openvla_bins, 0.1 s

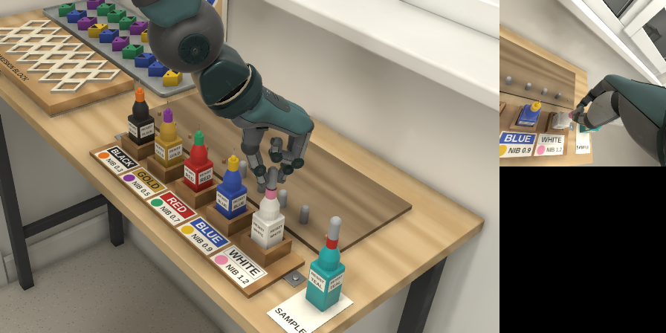R 29 11 796, -6 80 60, 96 -12 25, 1, tips 15 35 124, 17 58 126, 6 45 63. Camera 606, 6 -81 -58

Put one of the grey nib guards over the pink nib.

128 128 128 128 128 128 0 128 125 128 128 131 129 128 128 128
